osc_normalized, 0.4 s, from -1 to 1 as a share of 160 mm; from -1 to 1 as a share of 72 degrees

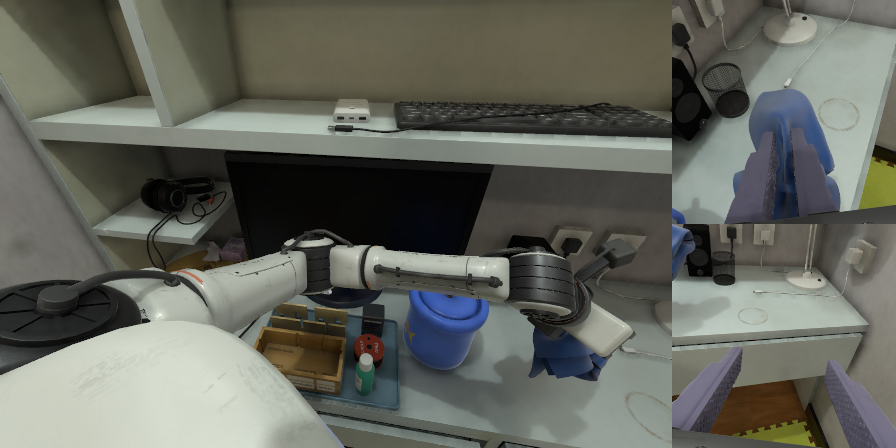R 418 -392 225, 84 34 -42, 37 -93 0, 81. L 630 21 223, 72 -27 -64, -31 -95 4, 15. Base. Head 50 34. Camera 127 68 618, 53 64 -56, 77 -64 0

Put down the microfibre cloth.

[0.000, 0.000, 0.000, 0.000, 0.000, 0.000, -0.26, 0.295, -0.269, -0.511, 0.021, 0.048, 0.051, 0.85, 0.000, 0.000, 0.000, 0.000, 0.000]
